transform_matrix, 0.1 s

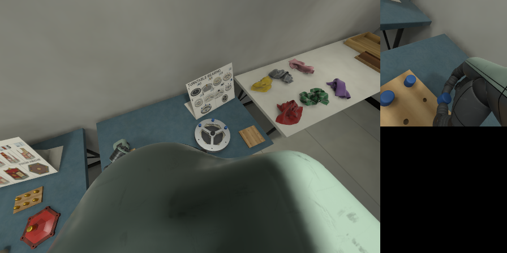R 509 242 828, 0 1 -100, 99 17 0, 5, tips 22 38 128, 26 72 131, 8 52 80, -13 49 72. Base. Camera 86 -29 1678, 41 -22 -89, -47 -88 0
matrix: -0.165 0.986 0.001 0.509 0.986 0.165 0.007 0.242 0.006 0.002 -1.000 0.828; gripper: 0.005; thumb: 0.022 0.038 0.128; index: 0.026 0.072 0.131; middle: 0.008 0.052 0.080; ring: -0.013 0.049 0.072
base: 0.000 0.000 0.000

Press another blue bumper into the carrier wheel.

matrix: -0.131 0.991 -0.003 0.513 0.991 0.131 -0.001 0.192 -0.001 -0.003 -1.000 0.833; gripper: 0.000; thumb: 0.025 0.052 0.121; index: 0.027 0.058 0.123; middle: 0.008 0.053 0.077; ring: -0.013 0.050 0.069
